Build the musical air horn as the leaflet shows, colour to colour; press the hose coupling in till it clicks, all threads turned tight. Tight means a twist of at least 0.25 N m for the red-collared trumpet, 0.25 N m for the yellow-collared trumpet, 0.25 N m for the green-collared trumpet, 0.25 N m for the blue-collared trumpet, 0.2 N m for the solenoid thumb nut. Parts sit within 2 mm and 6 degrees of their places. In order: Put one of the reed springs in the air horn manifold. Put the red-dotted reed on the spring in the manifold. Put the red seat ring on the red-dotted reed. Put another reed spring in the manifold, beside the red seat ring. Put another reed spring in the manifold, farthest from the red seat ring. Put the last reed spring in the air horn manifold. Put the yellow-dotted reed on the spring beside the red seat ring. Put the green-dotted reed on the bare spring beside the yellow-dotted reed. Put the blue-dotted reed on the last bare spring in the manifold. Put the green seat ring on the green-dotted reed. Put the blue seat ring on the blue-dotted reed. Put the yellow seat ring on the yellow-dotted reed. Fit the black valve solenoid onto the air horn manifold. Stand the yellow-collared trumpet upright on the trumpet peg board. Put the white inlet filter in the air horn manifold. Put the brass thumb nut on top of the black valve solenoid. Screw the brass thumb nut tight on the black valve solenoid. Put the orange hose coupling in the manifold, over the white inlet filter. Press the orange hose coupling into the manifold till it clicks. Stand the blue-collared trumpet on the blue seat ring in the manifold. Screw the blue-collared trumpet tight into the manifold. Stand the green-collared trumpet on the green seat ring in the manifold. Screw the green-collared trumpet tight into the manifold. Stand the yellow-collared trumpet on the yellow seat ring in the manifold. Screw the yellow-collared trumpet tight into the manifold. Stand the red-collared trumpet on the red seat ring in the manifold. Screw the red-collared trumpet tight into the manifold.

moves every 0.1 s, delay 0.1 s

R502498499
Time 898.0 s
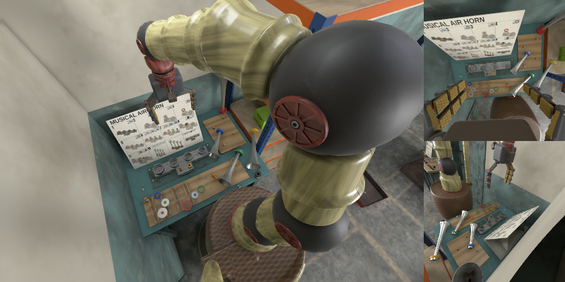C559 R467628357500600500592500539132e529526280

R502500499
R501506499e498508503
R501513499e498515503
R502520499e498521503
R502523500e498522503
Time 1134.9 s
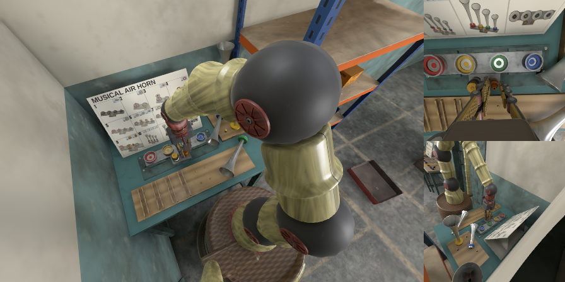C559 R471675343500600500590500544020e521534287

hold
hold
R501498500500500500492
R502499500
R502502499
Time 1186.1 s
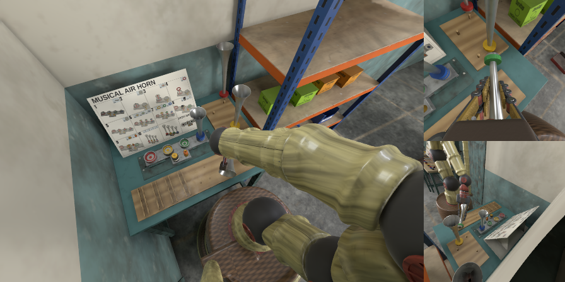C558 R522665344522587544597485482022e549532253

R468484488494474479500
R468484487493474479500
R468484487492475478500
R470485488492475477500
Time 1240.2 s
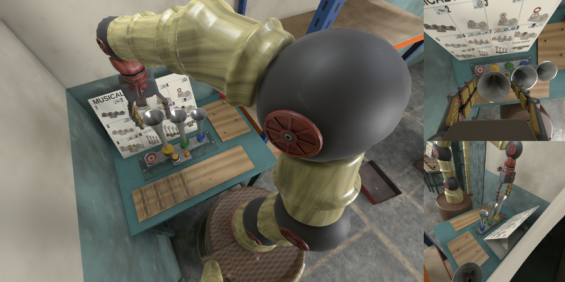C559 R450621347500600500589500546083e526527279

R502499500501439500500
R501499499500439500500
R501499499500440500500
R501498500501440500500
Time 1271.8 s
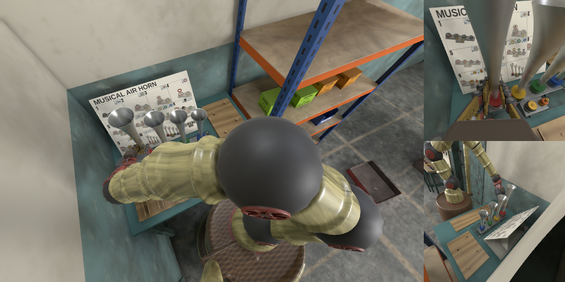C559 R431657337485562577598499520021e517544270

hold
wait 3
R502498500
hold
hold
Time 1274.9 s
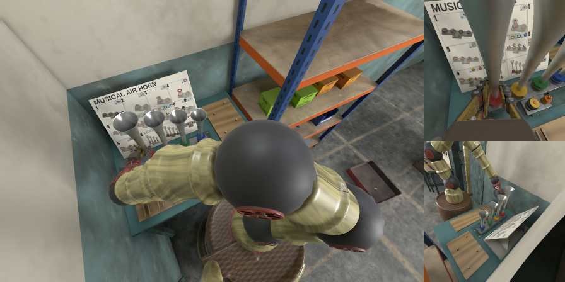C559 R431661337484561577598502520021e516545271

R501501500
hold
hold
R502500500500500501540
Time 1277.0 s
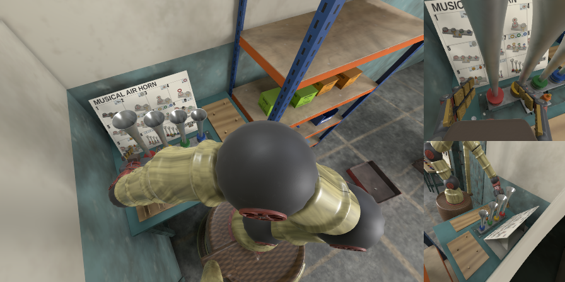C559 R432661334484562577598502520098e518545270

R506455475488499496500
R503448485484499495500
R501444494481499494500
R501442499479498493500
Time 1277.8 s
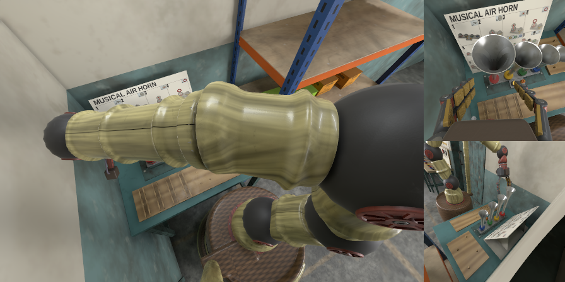C559 R434622324491590543597498525098e537529268

R496455519476497494500
R493473533478497495500
R492492536483498496500
R495503527489499497500
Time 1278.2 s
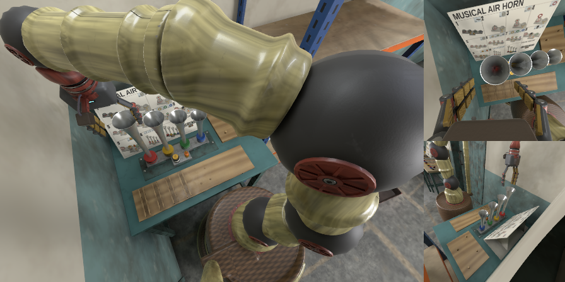C558 R433605329496599514596499530098e525527275

R499505513495500499500
R502501503499500500500
hold
hold
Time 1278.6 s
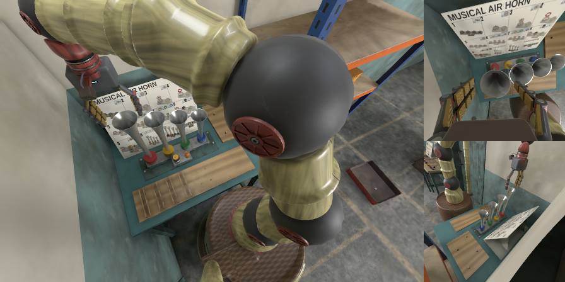C559 R431606338500600499595500531098e519529280

hold
hold
hold
hold
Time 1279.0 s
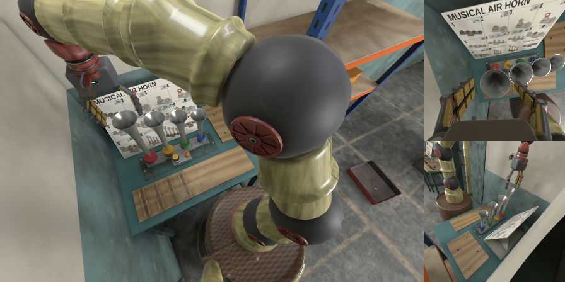C559 R431606338500600500595500531098e518529281

hold
hold
hold
R502504499
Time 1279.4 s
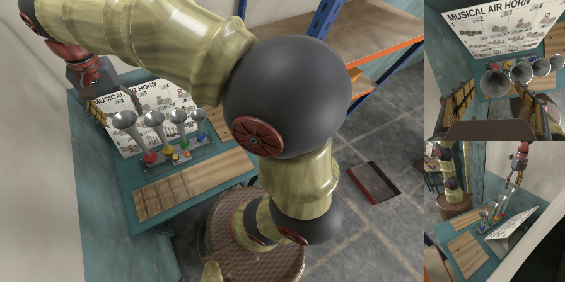C559 R431606338500600500595500531098e518529281

R503510498
R503512498
R503510498
R503506499
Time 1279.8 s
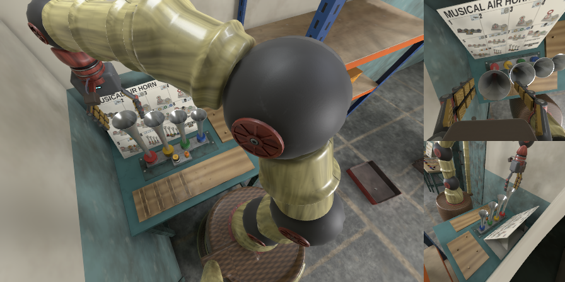C559 R431610338500600500595500531098e518529281

hold
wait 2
R501498499500500500476
hold
hold
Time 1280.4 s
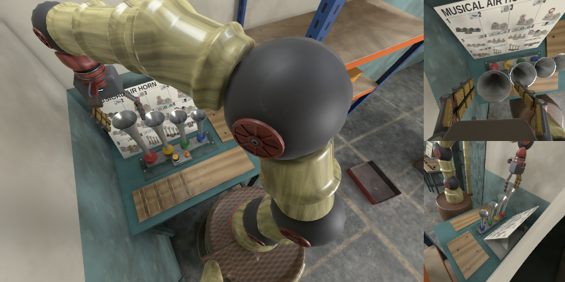C559 R431611338500600500595500531098e518529281

hold
hold
hold
hold
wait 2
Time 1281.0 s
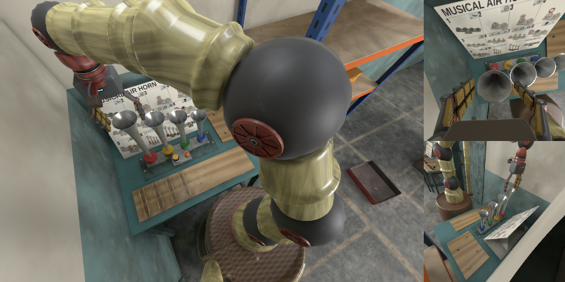C559 R431611338500600500595500531095e518529281

hold
hold
hold
R502499500500514500500
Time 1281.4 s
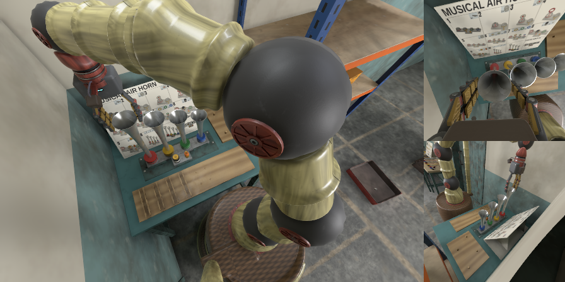C559 R431611338500600500595500531078e518529281

R502499500500537500500
R502499500500555500500
R502499500500560500500
R502499500500561500500
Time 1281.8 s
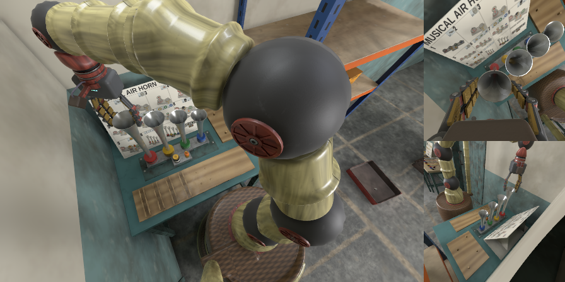C559 R431611338500600500597500475078e518529281

R503499499500561500500
R503499499500562500500
R503499499500562500500
R503499499500561500500
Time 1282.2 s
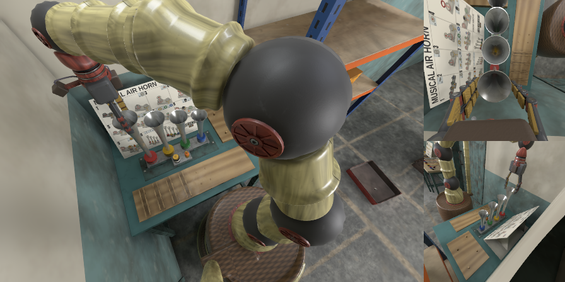C559 R431611338500600500542500409078e519529281

R503499499500561500500
R503499499500548500500
R503499499500524500500
R503499498500507500500
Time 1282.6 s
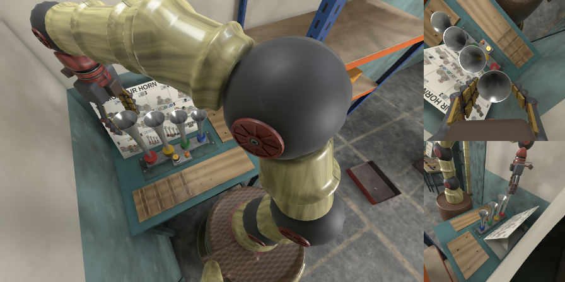C559 R431611338500600501468501405078e519529280

hold
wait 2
R503499499499499500510
hold
hold
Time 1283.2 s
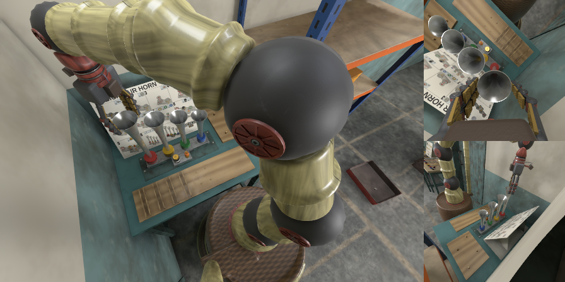C559 R431611338500600501466500406078e519529280

hold
hold
hold
hold
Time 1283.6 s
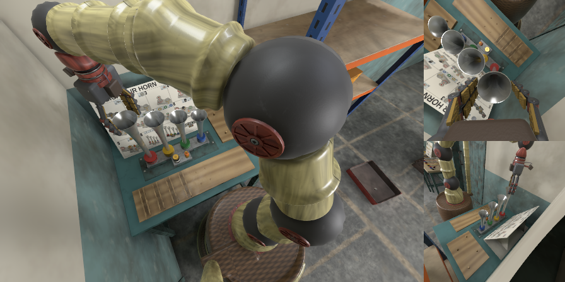C559 R431611338500600500466500406085e518529281

hold
R501498499500488500500
R501498499501466500500
R501498499501449500500
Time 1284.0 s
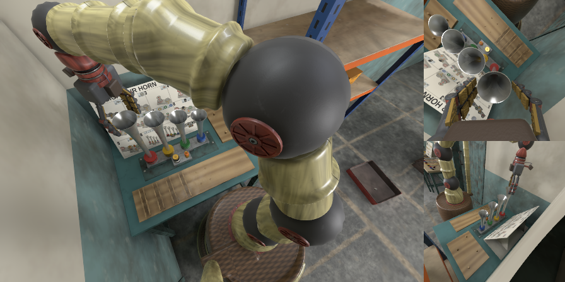C559 R431611338500600500472500404088e518529281

R501498499500443500500
R501498500500443500500
R501499500500443500500
R502499499500443500500
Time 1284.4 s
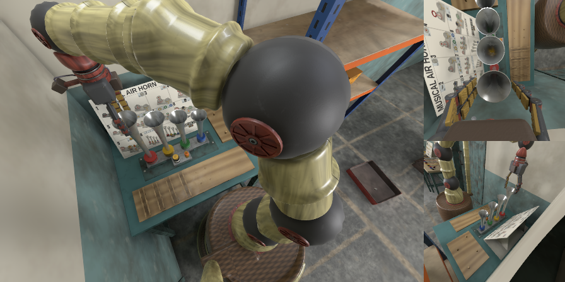C559 R431611338500600500547500412088e518529281

R502498499500443500500
R502498500500443500500
R502498500500443500500
R501499499500443500500
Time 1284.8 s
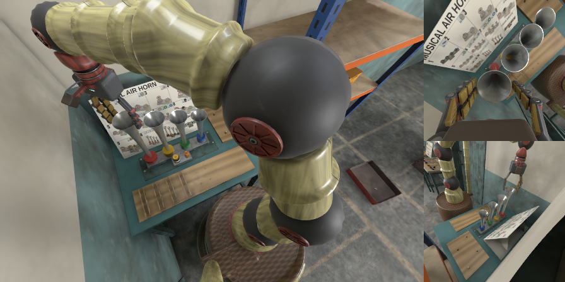C559 R431611338500600500594500466088e518529281

R501498499501443500500
R502498499501443500500
R502498500500443500500
R502498500500443500500
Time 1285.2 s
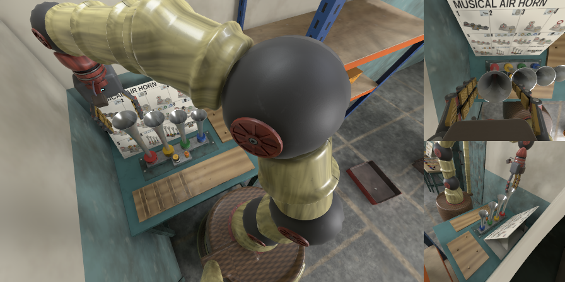C559 R431611338500600500583500555088e518529281

R501499500500443500500
R501498499500443500500
R501498499500443500500
R502498499501443500500
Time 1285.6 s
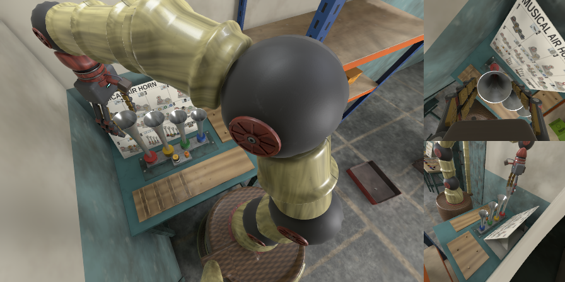C559 R431611338500600500526500597088e518529281

R502498499501443500500
R502498499500443500500
R501499500500443500500
R501499500500443500500
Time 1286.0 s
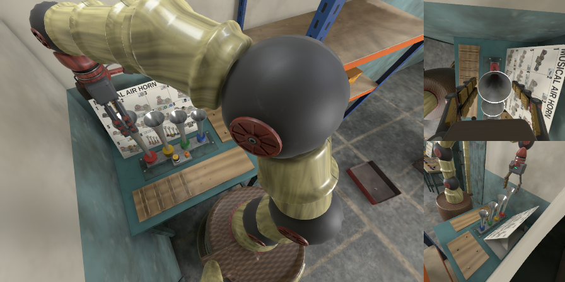C559 R431611338501600500437500578088e518529281

R501498499500443500500
R502498499500443501500
R502498499500443501500
R502498499500443500500
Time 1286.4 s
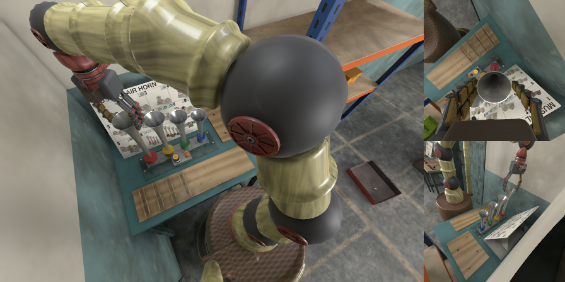C559 R431611338500600500400500506088e518529281

R501498499501443500500
R501499500500456500500
R502498499500478500500
R502498500500494500500
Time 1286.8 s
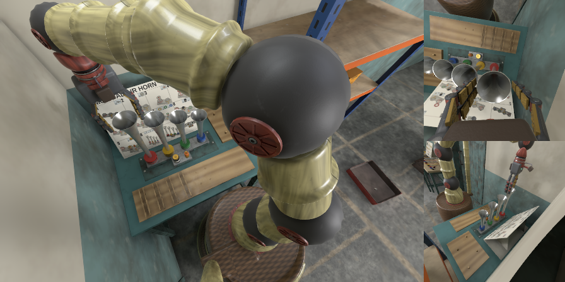C559 R431611338500600500424500435088e518529281

hold
hold
R501498499500500500487
hold
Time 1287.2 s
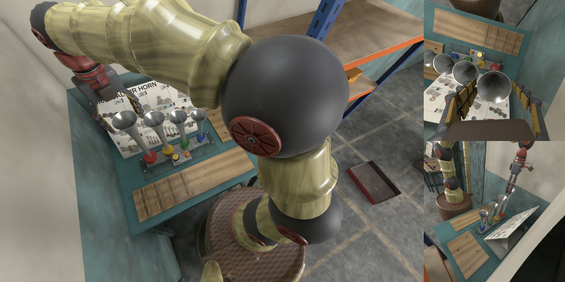C559 R431611338501600500428500431088e518529281

hold
hold
hold
hold
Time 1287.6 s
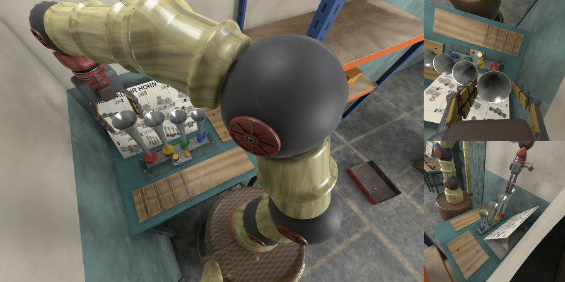C559 R431611338501600500428501431082e518529281

hold
hold
R501499499500513501500
R501499499500535501500
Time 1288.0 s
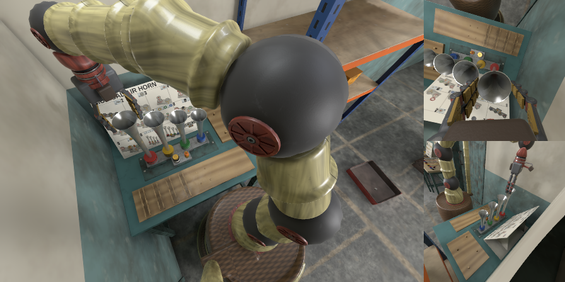C559 R431611338501600500427501432077e517529281

R501499499500551501500
R501499499500556500500
R501499499499557500500
R501499499499557501500
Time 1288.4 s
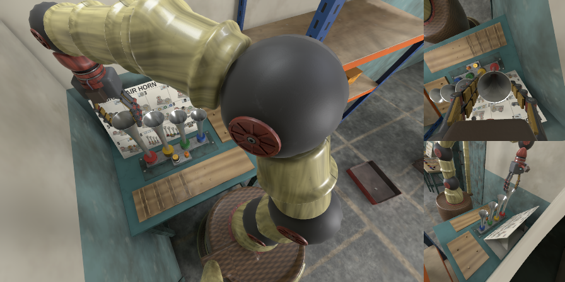C559 R431611338501600500400501497077e517529281

R501499499500557501500
R501499499500557500500
R501499499500557500500
R502499499500557500500
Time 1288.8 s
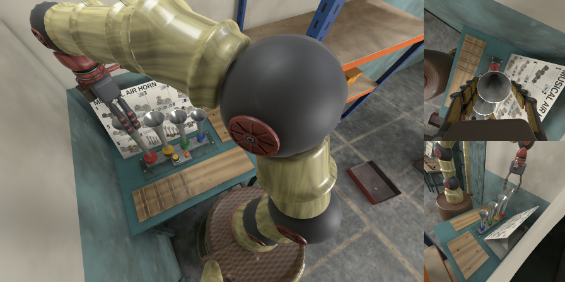C559 R431611338501600500430501572077e517529281

R502499499500557501500
R502499499500557501500
R502498499500557500500
R501498499500557500500
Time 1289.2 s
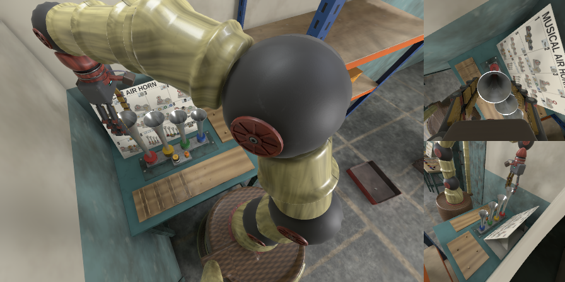C559 R431611338500600500506500600076e518529281

R501498499500557500500
R502498499500557500500
R502498499499557500500
R502498499500557501500
